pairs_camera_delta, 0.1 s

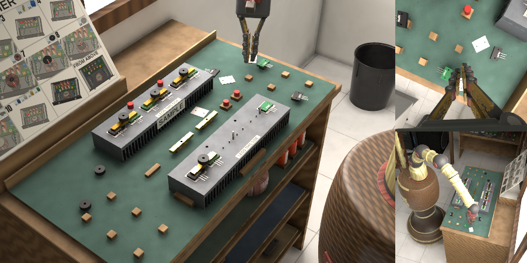R 150 -221 1489, -1 85 53, -99 -9 13, 4. Base. Camera 890, -2 -74 -67

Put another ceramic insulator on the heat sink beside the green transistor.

position x=+0 y=+1 z=+2 rotation rx=-0.2 ry=+0.2 rz=+0.2 grip=+3
